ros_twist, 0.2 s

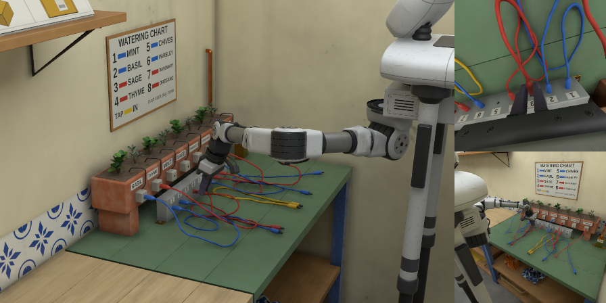R 802 81 77, 33 0 -94, 2 100 0, 13. Base. Camera -127 1947 928, 39 -86 -33, -91 -41 1

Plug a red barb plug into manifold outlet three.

twist: {linear: {x: 0.065, y: 0.003, z: -0.084}, angular: {x: 0.02, y: 0.03, z: 0.07}}
gripper: {position: 0.000}
cmd_vel: {linear: {x: 0.000, y: 0.000}, angular: {z: 0.00}}
